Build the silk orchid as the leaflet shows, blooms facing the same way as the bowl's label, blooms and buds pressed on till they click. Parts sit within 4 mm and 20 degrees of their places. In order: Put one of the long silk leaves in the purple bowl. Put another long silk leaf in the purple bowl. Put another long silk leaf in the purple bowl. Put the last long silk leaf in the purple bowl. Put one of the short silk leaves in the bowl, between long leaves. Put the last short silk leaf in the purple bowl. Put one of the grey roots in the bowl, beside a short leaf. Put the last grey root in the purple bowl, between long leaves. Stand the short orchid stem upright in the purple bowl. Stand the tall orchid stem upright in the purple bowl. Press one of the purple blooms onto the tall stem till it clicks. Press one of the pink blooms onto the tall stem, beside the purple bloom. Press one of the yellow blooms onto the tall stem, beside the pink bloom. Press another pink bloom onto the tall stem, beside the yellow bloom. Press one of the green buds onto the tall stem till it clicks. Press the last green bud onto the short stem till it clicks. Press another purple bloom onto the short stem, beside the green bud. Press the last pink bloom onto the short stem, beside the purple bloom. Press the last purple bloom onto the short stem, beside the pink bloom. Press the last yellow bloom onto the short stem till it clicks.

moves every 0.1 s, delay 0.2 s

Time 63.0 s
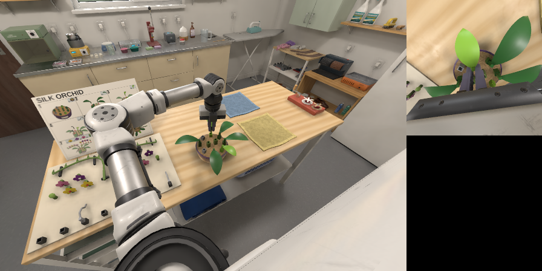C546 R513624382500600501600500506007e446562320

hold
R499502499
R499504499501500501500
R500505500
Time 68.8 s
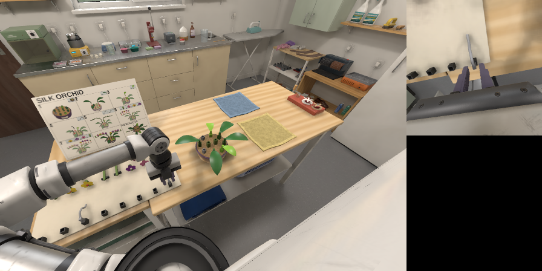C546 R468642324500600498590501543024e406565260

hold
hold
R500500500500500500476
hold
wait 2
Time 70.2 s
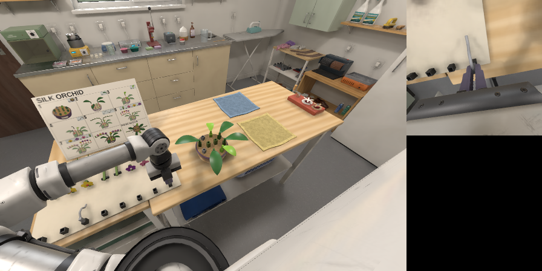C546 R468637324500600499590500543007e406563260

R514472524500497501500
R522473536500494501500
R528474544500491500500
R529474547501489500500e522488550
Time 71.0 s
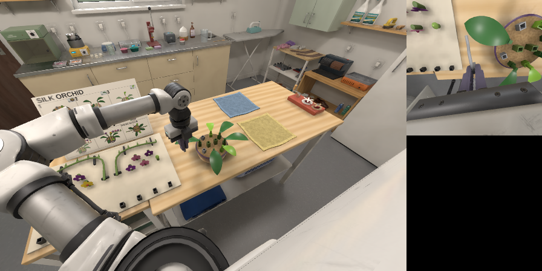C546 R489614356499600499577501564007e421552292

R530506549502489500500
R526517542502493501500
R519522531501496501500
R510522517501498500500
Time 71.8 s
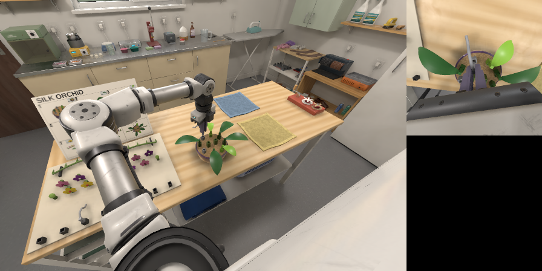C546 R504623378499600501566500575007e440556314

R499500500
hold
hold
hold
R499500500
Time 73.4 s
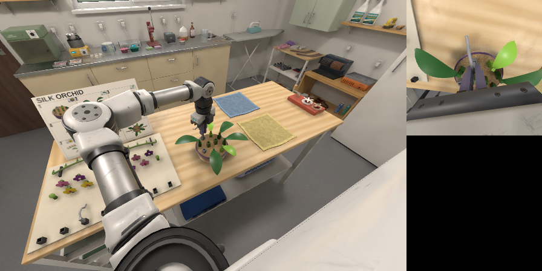C546 R504626378499600500566501575007e440558315

R500505500
R500505500
R500505500
R500505500
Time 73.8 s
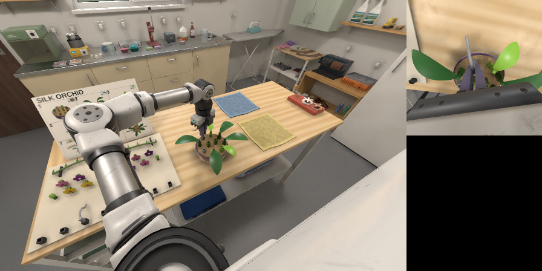C546 R503628378499600500566501575007e440559315

R500505500
R500504500
hold
hold
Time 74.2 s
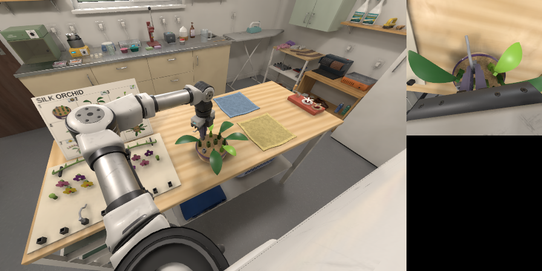C546 R503631378499600500566501575007e440560315

hold
R500500500500500500517
hold
hold
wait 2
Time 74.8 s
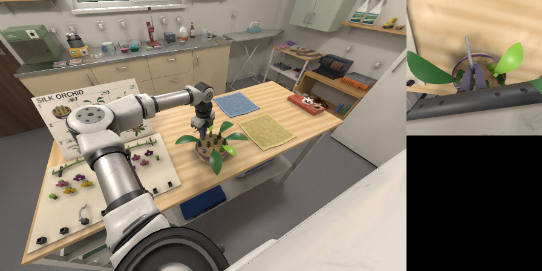C546 R503631378499600500566501575020e440560315

hold
R500495500
R500484500
R495477496
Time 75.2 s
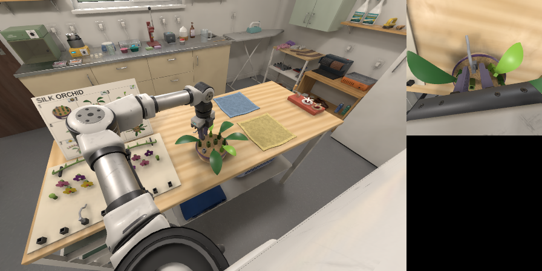C546 R503629378499600500566501575024e440560315

R487476489
R474481478500501500500
R461489466500503499500e464494461
R452495459500504499500e459497451
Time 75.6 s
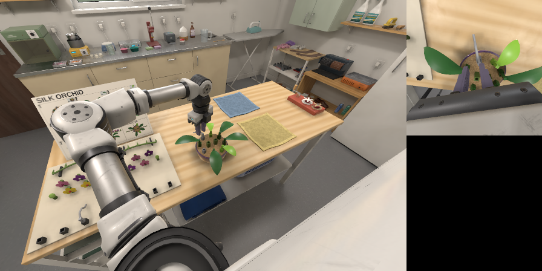C546 R497621373499600500567500574024e434554309

R449498456499505500500e461500447
R449500455499506500500e465500443
R450502455499507499500e469503440
R449504456499507499500
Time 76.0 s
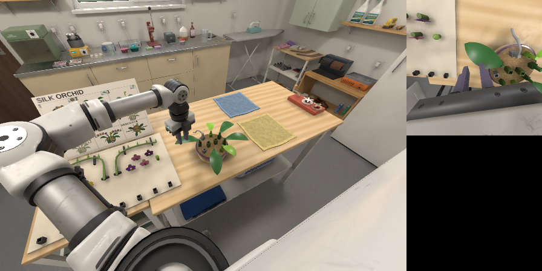C546 R476619355500600501572500569024e417553286

R449506456499507500500
R450508456500507500500
R450508456500507500500
R450507456499507500500
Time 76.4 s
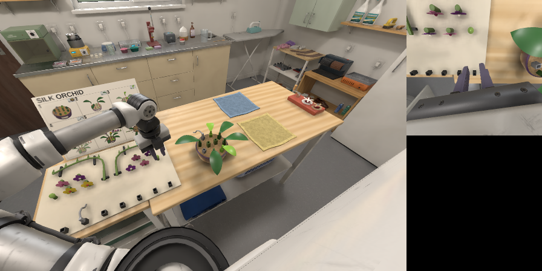C546 R454622336500600500579500561024e407556258

R450506456499507500500
R450507456499507500500
R449507457500507500500e509512443
R449507457500507500500e512513446
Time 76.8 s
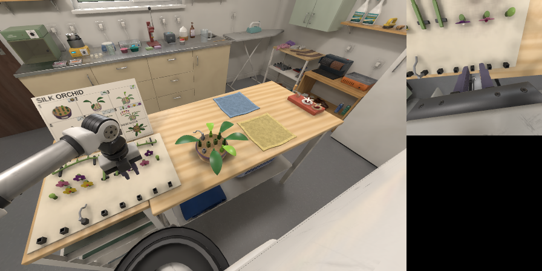C546 R429625315500600500586500551024e407559230

R449507457500506500500
R451508458499505500500
R454509461499503500500
R464510470
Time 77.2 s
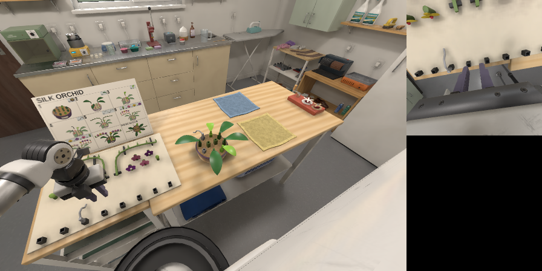C546 R409628299501600499589500545024e413564209

R479513482500501501500
R491513492
hold
hold
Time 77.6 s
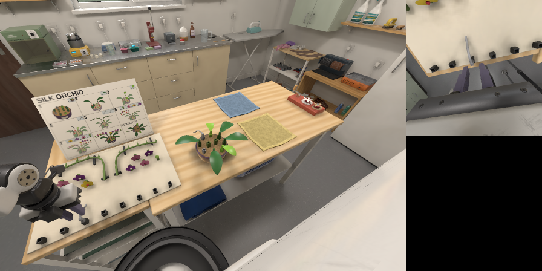C546 R398633289500600499590500543024e416567201

hold
hold
R499508499
R498516497499499500500
R499521497
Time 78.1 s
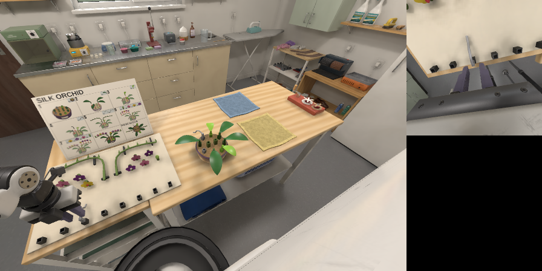C546 R398633290500600499590501543024e416568201

R500521499
R501514500
R500505500
hold
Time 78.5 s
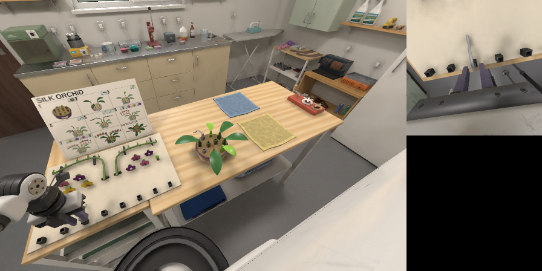C546 R398643289500600498590501544024e415571202

hold
R500500500500500501476
hold
hold
hold
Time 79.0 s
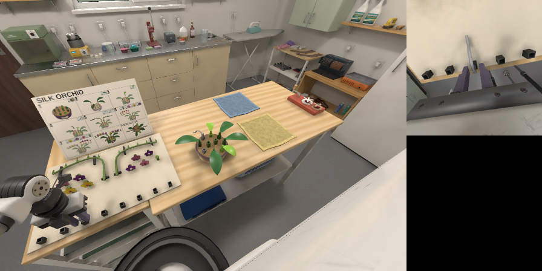C546 R398643289499600498590502544024e415571202

hold
hold
hold
hold
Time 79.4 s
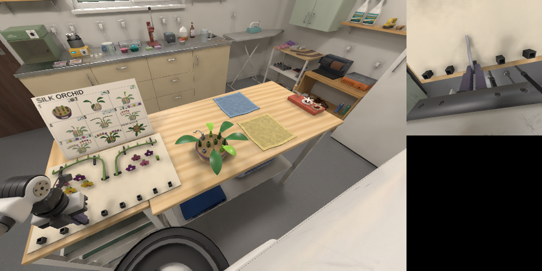C546 R398643289499600498590502544007e415571202

R500496500
R500490500
R500484500
R500479500
R505477504500501499500
R515479510499503499500
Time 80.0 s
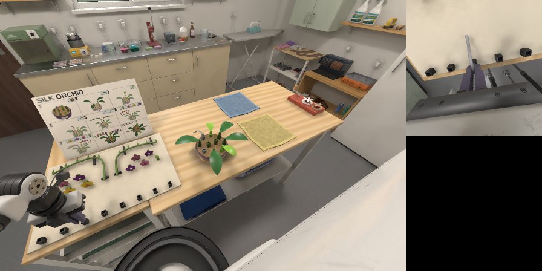C546 R398636289499600498590502544007e416568201

R528484519500512500500e493496515
R541490527500526500500e489500522
R545495529500537500500e487501526
R541496527501543499500e489499527
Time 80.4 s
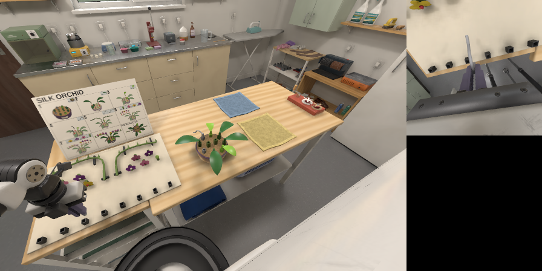C546 R407629295499600498595502532007e413565207

R535496524501546499500e490501525
R532497521501547499500
R531497521500547499500
R532497521500546499500
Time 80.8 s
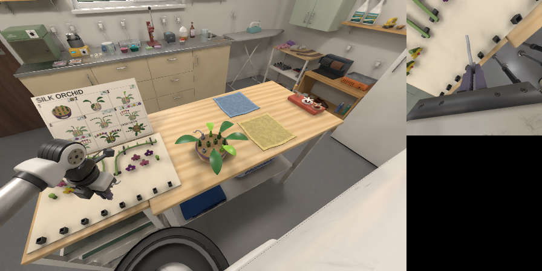C546 R424627306498600499595501467007e409565218

R532497521501546499500
R532497521501547499500
R531496521500547500500
R531496521500547500500
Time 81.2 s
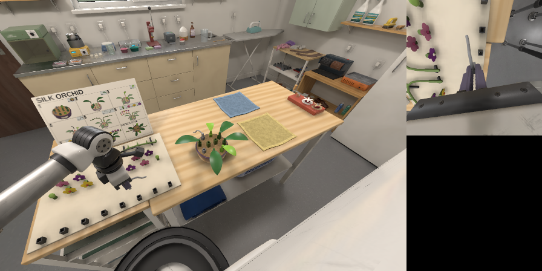C546 R438626315499600500551501414007e406567232

R532497521500547499500
R532497521500546499500
R531497521500546499500
R531497521501547499500
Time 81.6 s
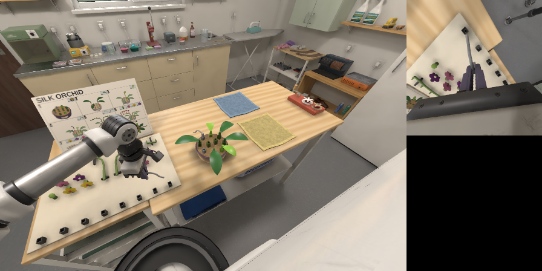C546 R452625324499600500483500401007e405567249

R532497521501547499500
R532496521500547500500
R531496521500547500500
R531497521500547500500
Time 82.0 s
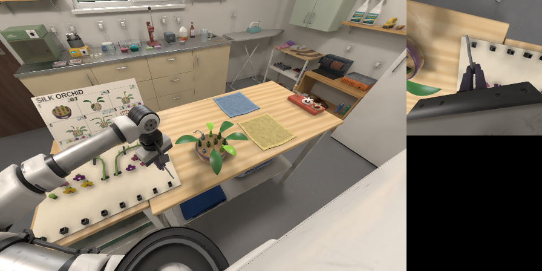C546 R468623334500600500418500443007e407569267

R531497522501547500500
R532497522501547500500
R535496523500546500500
R539496526500546500500
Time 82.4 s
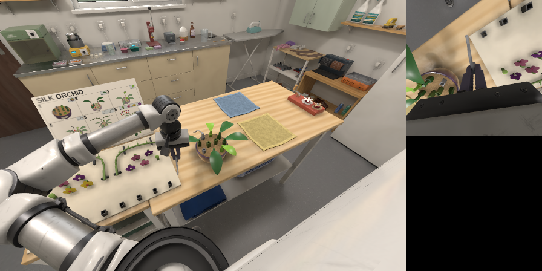C546 R482621343500600500401500510007e413570284

R542497528500540500500
R542498529501528499500
R533503523501516499500
R519510513
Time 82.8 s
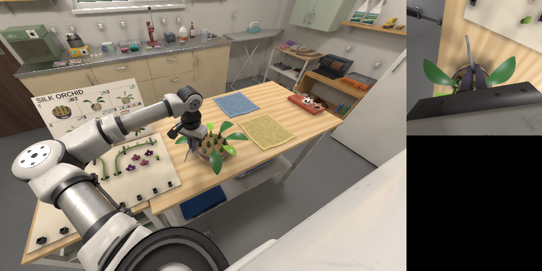C546 R497620353499600500420500559007e425570303

R507511505
R502506501
R500501499500500500500
R500500499
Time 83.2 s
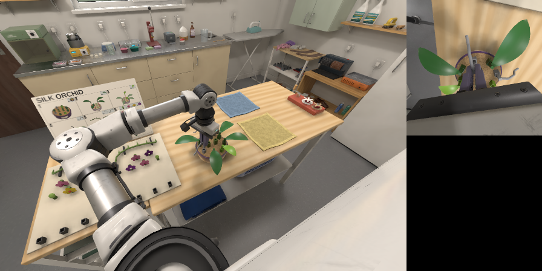C546 R505623358500600500425500566007e429571308

hold
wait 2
R500502500
R499505501
R499506501
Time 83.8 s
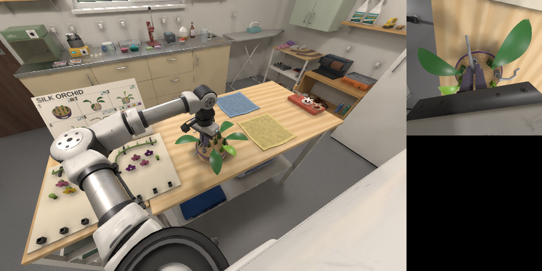C546 R505624358500600500425500566007e429571308

R500505500500499501500
R500505500
R500505500500500500500
R500505500
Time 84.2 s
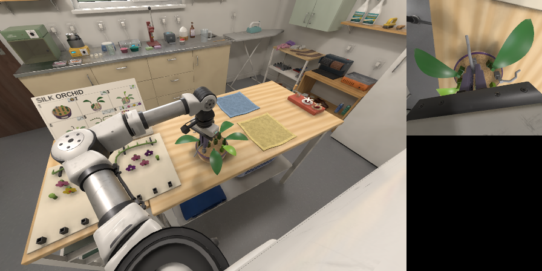C546 R504626358499600500425499566007e429572308

R500505500
R500505500
R500506500
R500506500
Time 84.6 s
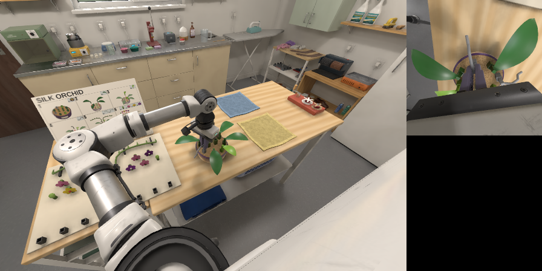C546 R505628358499600500425499566007e429573308

R500505500
R500504500
R500503500
hold
